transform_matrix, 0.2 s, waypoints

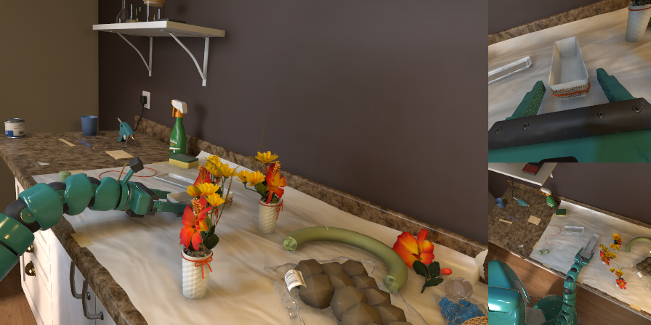R 598 321 34, 72 65 -24, 67 -75 0, 88. Camera 823 -552 380, -6 97 -25, 99 9 9
matrix: 0.182 0.666 0.724 0.598 0.162 -0.746 0.646 0.321 0.970 0.000 -0.244 0.034; gripper: 0.088

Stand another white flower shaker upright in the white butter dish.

matrix: 0.217 0.665 0.714 0.575 0.187 -0.747 0.638 0.301 0.958 -0.004 -0.286 0.044
